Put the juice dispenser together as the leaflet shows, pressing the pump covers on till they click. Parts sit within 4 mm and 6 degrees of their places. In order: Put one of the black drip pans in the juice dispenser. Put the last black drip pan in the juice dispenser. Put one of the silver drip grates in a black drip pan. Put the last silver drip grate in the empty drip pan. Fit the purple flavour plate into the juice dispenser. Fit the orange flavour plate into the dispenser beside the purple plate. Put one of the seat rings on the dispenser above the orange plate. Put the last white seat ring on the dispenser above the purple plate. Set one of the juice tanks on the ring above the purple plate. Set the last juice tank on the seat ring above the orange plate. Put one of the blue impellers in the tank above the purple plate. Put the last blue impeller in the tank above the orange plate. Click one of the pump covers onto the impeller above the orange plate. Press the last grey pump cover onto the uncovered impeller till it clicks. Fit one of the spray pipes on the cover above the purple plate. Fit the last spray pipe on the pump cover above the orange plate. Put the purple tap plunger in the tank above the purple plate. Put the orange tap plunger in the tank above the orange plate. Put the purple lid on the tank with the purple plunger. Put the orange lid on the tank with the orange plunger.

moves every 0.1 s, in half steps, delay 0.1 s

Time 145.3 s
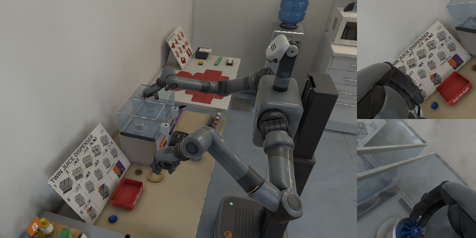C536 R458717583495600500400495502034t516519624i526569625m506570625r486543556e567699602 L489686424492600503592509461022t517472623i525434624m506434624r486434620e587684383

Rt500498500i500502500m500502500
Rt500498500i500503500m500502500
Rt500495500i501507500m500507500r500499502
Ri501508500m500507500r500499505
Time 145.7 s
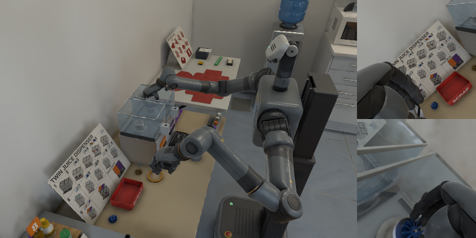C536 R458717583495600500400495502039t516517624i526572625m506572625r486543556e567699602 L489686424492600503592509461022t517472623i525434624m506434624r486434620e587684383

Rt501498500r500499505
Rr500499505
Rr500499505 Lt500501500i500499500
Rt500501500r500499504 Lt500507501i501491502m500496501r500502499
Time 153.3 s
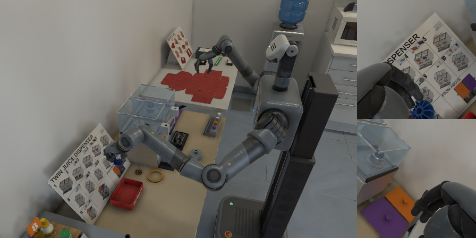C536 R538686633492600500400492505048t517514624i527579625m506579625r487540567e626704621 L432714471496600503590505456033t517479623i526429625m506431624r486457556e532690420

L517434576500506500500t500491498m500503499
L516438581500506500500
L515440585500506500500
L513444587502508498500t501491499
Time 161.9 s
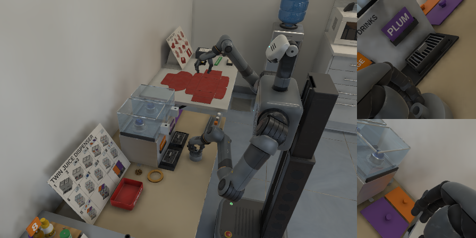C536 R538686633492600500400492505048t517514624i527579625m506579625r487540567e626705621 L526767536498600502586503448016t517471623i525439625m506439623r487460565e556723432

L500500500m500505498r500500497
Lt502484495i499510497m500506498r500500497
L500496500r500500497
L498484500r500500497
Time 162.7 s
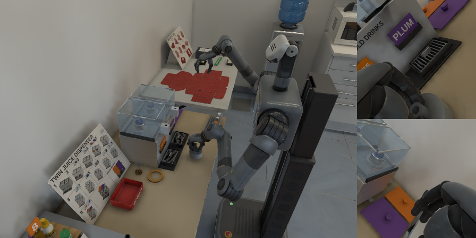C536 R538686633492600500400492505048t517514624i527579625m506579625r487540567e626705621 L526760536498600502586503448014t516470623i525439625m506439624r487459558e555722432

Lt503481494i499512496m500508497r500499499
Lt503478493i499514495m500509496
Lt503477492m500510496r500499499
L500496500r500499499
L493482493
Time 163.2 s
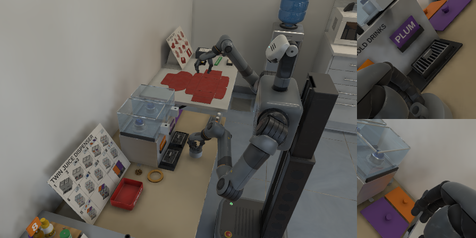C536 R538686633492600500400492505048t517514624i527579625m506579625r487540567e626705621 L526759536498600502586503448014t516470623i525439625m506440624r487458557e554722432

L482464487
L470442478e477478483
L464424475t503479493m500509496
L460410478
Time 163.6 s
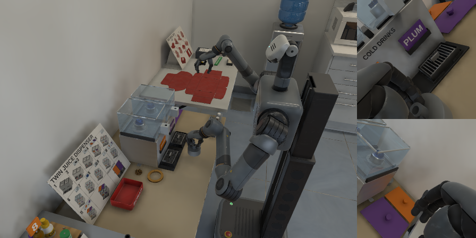C536 R538686633492600500400492505048t517514624i527579625m506579625r487540567e626705621 L521749532498600502586503448014t516470623i525439625m506440624r486457556e550718429

L463406479t503480494i499512496m500508497
L463402483t503481494
L464400489m500507497e459468510
L467400495t503483494e454466517
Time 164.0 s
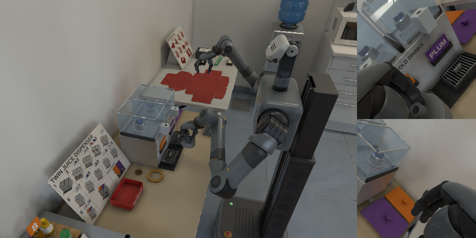C536 R538686633492600500400492505048t517514624i527579625m506579625r487540567e626705621 L513728528498600502586503448014t516470623i525439625m506440624r486457556e543712430

L467400497500500502500t503484495i499511496
L466396501m500506497
L464400503500500500500t503482494m500507497
L462402506t503481494i499512496
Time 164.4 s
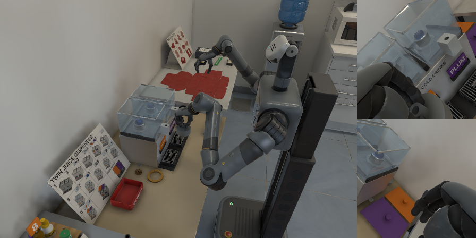C536 R538686633492600500400492505048t517514624i527579625m506579625r487540567e626705621 L506709528497600503585504448014t516470623i525439625m506440624r486457556e535706435

L459402508t503480494m500508497
L451408511t503480493i499513495e453428527
L441414513e456418515
L427424515e467430521
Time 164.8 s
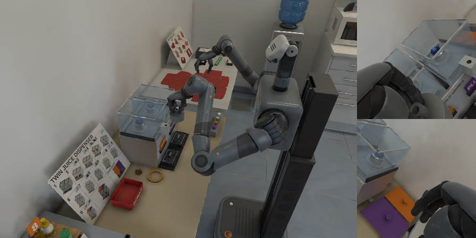C536 R538686633492600500400492505048t517514624i527579625m506579625r487540567e626705621 L495685530497600502585503448014t517470623i525439625m506440624r486457556e523690444

L418440518502500502500t503481494i499512496m500507497e476446528
L408464522e482456529
L400492523
L401522525
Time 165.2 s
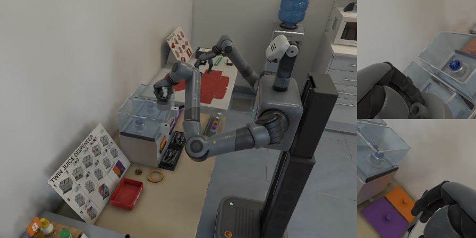C536 R538686633492600500400492505048t517514624i527579625m506579625r487540567e626705621 L476674534497600503585504448014t517470623i525439625m506440624r486457556e519679450

L408544524t502483494i499512496
L418564522e504516530
L428576521t502484495i499511496m500506497
L440580521502498502500t503482494m500507497
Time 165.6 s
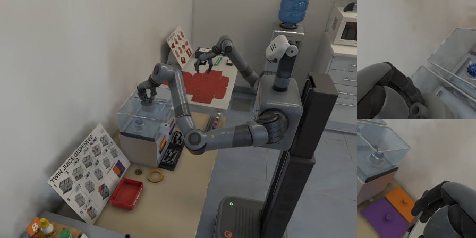C536 R538686633492600500400492505048t517514624i527579625m506579625r487540567e626705621 L459682539498600503585503448014t516470623i525439625m506440624r486457556e519679455

L452576517t503480494i499512496
L465562511t503479493i499513495m500508496
L479546509
L491524505
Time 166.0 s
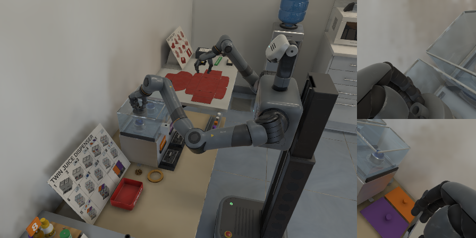C536 R538686633492600500400492505048t517514624i527579625m506579625r487540567e626705621 L447699543498600504586504449014t516470623i525439625m506440624r486457556e520683461

L500508500t502486496i499509497m500505498
L502502498500500502500
hold
L500502500
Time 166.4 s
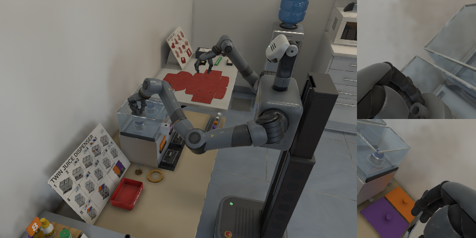C536 R538686633492600500400492505048t517514624i527579625m506579625r487540567e626705621 L446701543497600504586505449014t516470623i525439625m506440624r486457556e520683461

L500510500
L498520500498500500500
L498524500t502484495i499510497
L500524498
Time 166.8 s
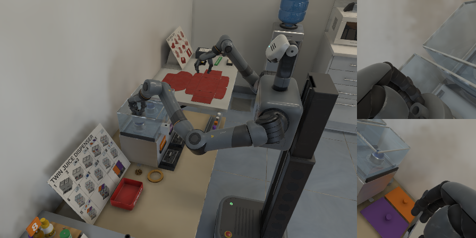C536 R538686633492600500400492505048t517514624i527579625m506579625r487540567e626704621 L446704543496600503586505449014t516470623i525439625m506440624r486457556e521685461

L500526498
L500528500
L500526500
L500522498
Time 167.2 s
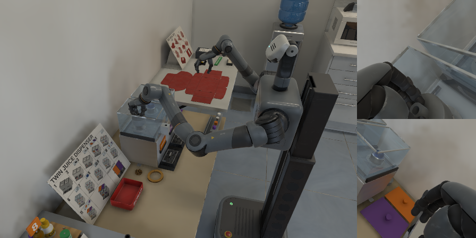C536 R538686633492600500400492505048t517514624i527579625m506579625r487540567e626704621 L446709543496600503586505449014t516470623i525439625m506440624r486457556e521687460

L500510500
Lt503483495i499511496
Lt503481494i499512496m500507498
Lt504478493i499513495m500508497
L500506500t504477492i499514495m500509496
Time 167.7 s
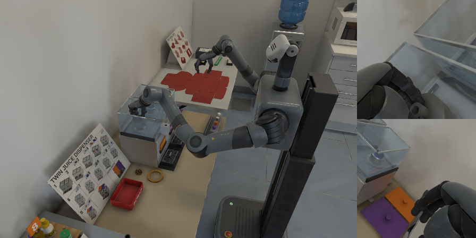C536 R538686633492600500400492505048t517514624i527579625m506579625r487540567e626704621 L446711543496600503586505449014t516470623i525439625m506440624r486457556e522688460

L500512500
L500518498t503478492i499513495m500508496
L500524498t503479493m500507497
L500530498
L498536498
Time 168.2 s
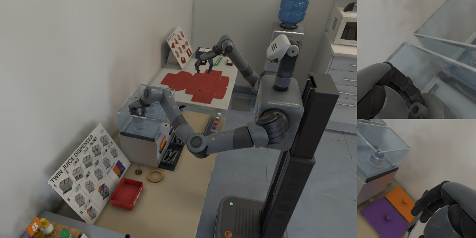C536 R539686633491600500400492505048t517514624i527579625m506579625r487540567e626704621 L446711543495600504586506449014t516469623i525439625m506440624r486457556e522689460

L498542500t503479493m500510496
L496542499
Lt503478492
hold
hold
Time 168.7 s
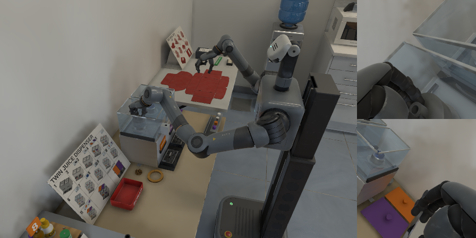C536 R539686632491600500401491505048t517514624i527579625m506579625r487540567e626705621 L447712543495600504586506449014t516469622i525439625m506439624r486457556e522689460

L496530499
L496520499
L498508498
L498500498
L498498500
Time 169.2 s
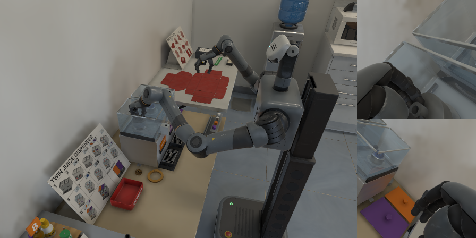C536 R538686633492600500400492505048t517514624i527579625m506579625r487540567e626705621 L446712543496600503586505449014t516469622i525439625m506440624r486457556e522689460

hold
hold
L500496500t503484495i499510497m500507497
L500490500t502489497i499507498m500504498
R500500500 Lt502491498i499506498m500503498
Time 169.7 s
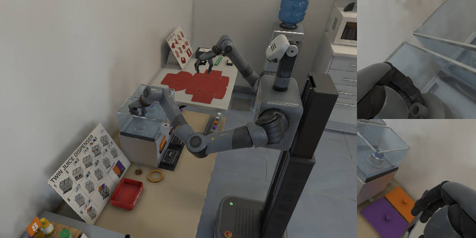C536 R538686633492600500400492505048t517514624i527579625m506579625r487540567e626704621 L446711543497600503586504449014t516470623i525439625m506440624r486457556e522688460

Lt501493498i500505498m500502499
Lt501494499i500504499m500501500
Lt501495499r500500501
Lt501497499i500503499m500501499
Lt500499500i500501500m500501500
L500492500t500500499i500499500m500500499r500500499
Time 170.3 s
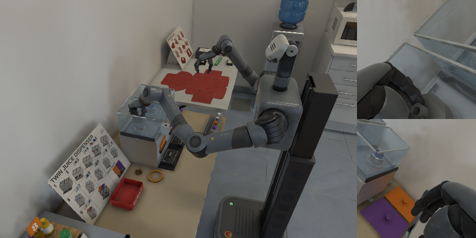C536 R538686633492600500400492505048t517514624i527579625m506579625r487540567e626704621 L446711543497600503586504449017t516472623i525439625m506439624r486457557e522688460

Lt500501500m500499500r500500499
Lt500501500i500498500m500498500
Lt500502500i500497500m500497500
Lt500505500i501493500m500493500r500501502
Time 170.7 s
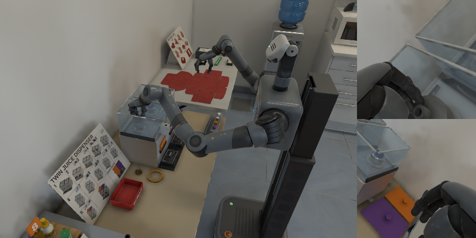C536 R538686633492600500400492505048t517514624i527579625m506579625r487540567e626704621 L446710543496600503586505449020t516474623i525437625m506438624r486457556e522688460

Lt500505500i501492499m500491500r500501505
Lt500503500r500502507
Li500497500r500502506
R500494500 L500496498r500501505
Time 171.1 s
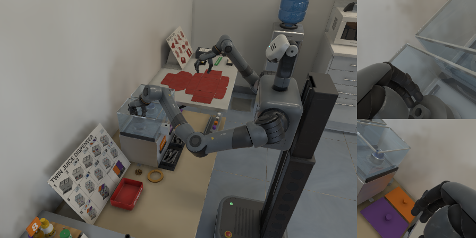C536 R538686633492600500400492505048t517514624i527579625m506579625r487540567e626704621 L446710543496600503586505449033t516478623i526429624m506429624r487459561e522688460

R500478500 L502480498
R500460500 L503460495r500500502
R500440500e498450531 L506440487500498500500e490474489
R500426500e506430538 L512428472500496500500r500500501
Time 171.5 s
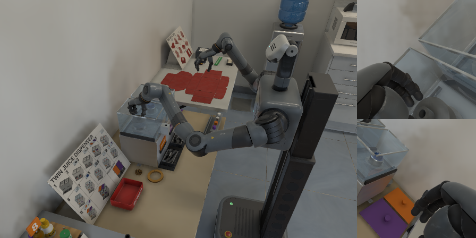C536 R538681633492600500400492505048t517514624i527579625m506579625r487540567e624702623 L446705543496600503586505449034t516479623i526428625m506428624r487460566e521686460

R502414498e508416537 L521424448500494502500
R502406498e495418531 L527432425500492502500
R500406498e479428523 L529448407500492502500
R498410498e481428519 L525464399
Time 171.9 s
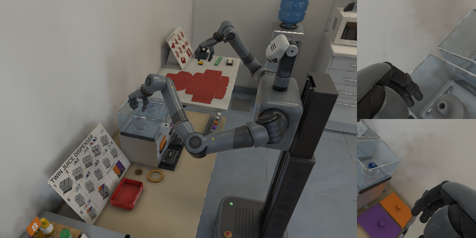C536 R538663633492600500400492505048t517514624i527579625m506579625r487540567e625684631 L450690532495600503588506453034t516479623i526428625m506428624r487460567e520683452

R500420500e494428513 L525478397500496500500
R500432500e507430507 L525486395
R502450500e511444504 L527490393500498500500
R502468500 L528498391
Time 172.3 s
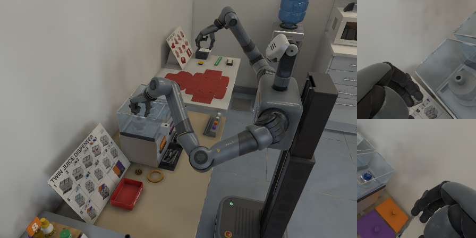C536 R538644633492600500400492505048t517514624i527579625m506579625r487540567e624665634 L457683507493600504589508456034t516479623i526428625m506428624r487460567e526687430

R500484500 L527502393500498498500
L527500393
L531504394
L533506396500498500500
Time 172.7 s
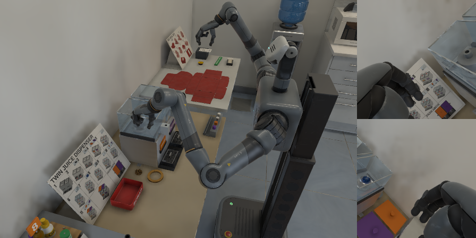C536 R538641633492600500400492505048t517514624i527579625m506579625r487540567e624663634 L462683486493600504590508457034t516479623i526428625m506428624r487460567e533691417

L535506396
L539506395
L541506397
L544506400500498498500
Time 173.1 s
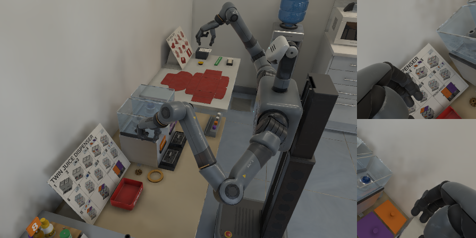C536 R538641633492600500400492505048t517514624i527579625m506579625r487540567e624664634 L471684460492600504590509458034t516479623i526428625m506428624r487460567e551696401

L546504400
L548504400
L550506400500498500500
L547500406500496500500
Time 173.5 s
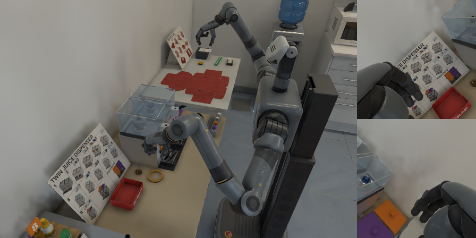C536 R538641633492600500400492505048t517514624i527579625m506579625r487540567e624664634 L481685439492600504591509459034t516479623i526428625m506428624r487460567e566702396

L539478423
L527452448e510474486
L510422474e494434471
L503398491e488402457
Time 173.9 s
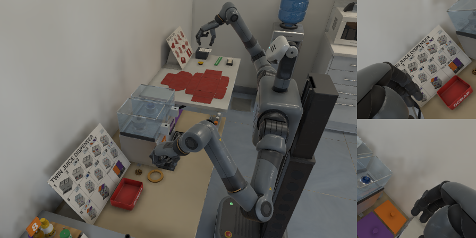C536 R538641633492600500400492505048t517514624i527579625m506579625r487540567e624664634 L489677424492600504591509461034t516479623i526428625m506428624r487460567e569696392

L502390500e481398464
L500392500e471408482
L500400500e473418492
L500412500
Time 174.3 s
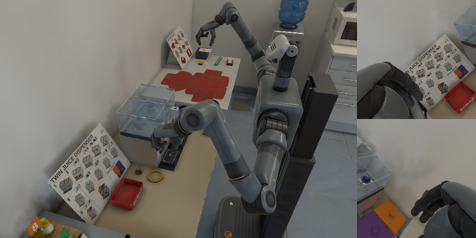C536 R538641633492600500400492505048t517514624i527579625m506579625r487540567e624664634 L489657424492600504591509460034t516479623i526428625m506428624r487460567e565679387

L500434500500498502500
L502456498
L502480498
hold
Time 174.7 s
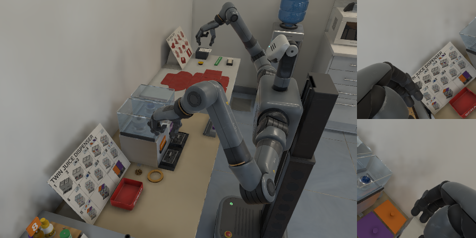C536 R538641633492600500400492505048t517514624i527579625m506579625r487540567e624664634 L489641424491600504592509461034t516479623i526428625m506428624r487460567e562666387

L498500500
L498500500
B500500499
B500500494
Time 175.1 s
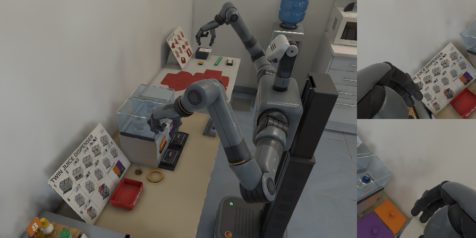C536 R538641633492600500400492505048t517514624i527579625m506579625r487540567e624664634 L489641424491600504592509461034t516479623i526428625m506428624r487460567e562666387

B500500485
B500500474
B500500465
R503500504500502500500 L501498504 B500500457
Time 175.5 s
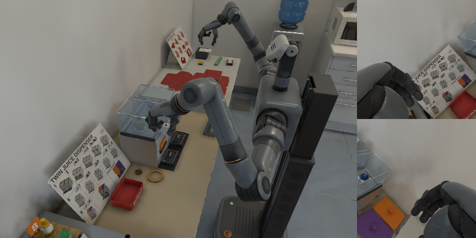C536 R543641636492600500401492509048t517514624i527579625m506579625r487540567e629664634 L486641429492600505590510458034t516479623i526428625m506428624r487460567e558666389

L501500504 B500500450
L500500502 B500500444
B500500438
B500500432
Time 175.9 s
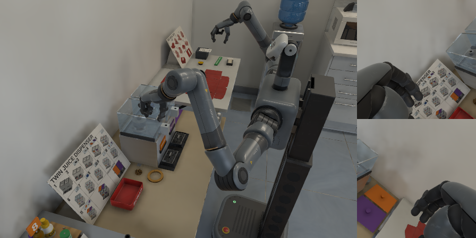C536 R568641648492600502404492527048t517514624i527579625m506579625r487540567e654664630 L475641454492600506581509443034t516479623i526428625m506428624r487460567e537666404

R503500501 L501498502 B500500427
B500500423
L501500502500502500500 B500500421
B500500420
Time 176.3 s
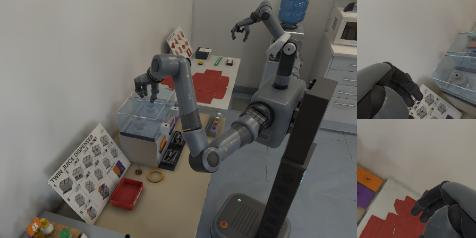C536 R597641656493600503411492545048t517514624i527579625m506579625r487540567e676664623 L468641484494600507569509428034t516479623i526428625m506428624r487460567e521666420

B500500420
B500500420
B500500422
B500500424
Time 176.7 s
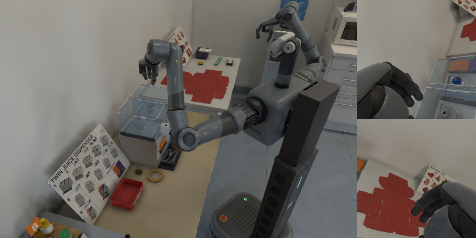C536 R640641657494600505427492568048t517514624i527579625m506579625r487540567e709664601 L469641527496600508546509412034t516479623i526428625m506428624r487460567e501666455

B500500429
B500500434
B500500441
B500500448
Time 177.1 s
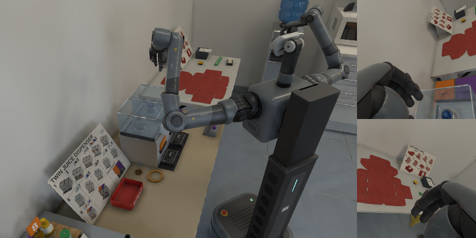C536 R673641650495600506443492582048t517514624i527579625m506579625r487540567e728664582 L478641559498600509526509404034t516479623i526428625m506428624r487460567e494666481

R498500499 L499500497 B500500454
B500500463
R497500501 B500500471
L498500499500498500500 B500500480
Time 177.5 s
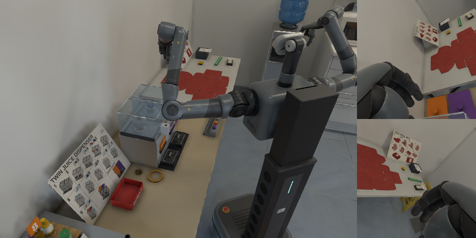C536 R692641643496600507454492589048t517514624i527579625m506579625r487540567e736664569 L487641578499600509513509401034t516479623i526428625m506428624r487460567e492666497

L496500499 B500500489
R497498501 L497500497 B503500497
B512500501
B526500501
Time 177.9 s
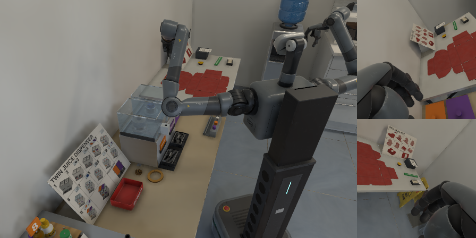C536 R696641641496600507457492590048t517514624i527579625m506579625r487540567e738663567 L489640582499600509511509401034t516479623i526428625m506428624r487460567e492666500

R496504509 B540500500
B551500499
B556500499
B558500498
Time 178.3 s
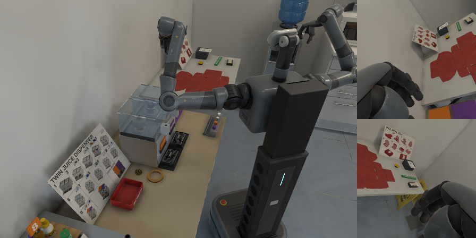C536 R690641660496600507457492590048t517514624i527579625m506579625r487540567e731663588 L483641601499600509511509401034t516479623i526428625m506428624r487460567e486666521

B555500498
B549500498
B539500499
R502498494 B527500499
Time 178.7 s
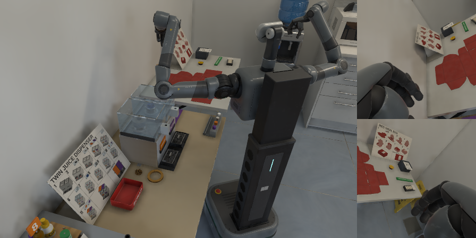C536 R684641680496600507457492590048t517514624i527579625m506579625r487540567e727663605 L478641622499600509510509401034t516479623i526428625m506428624r487460567e481666539

B512500500
B502500503
B499500509
B499500517
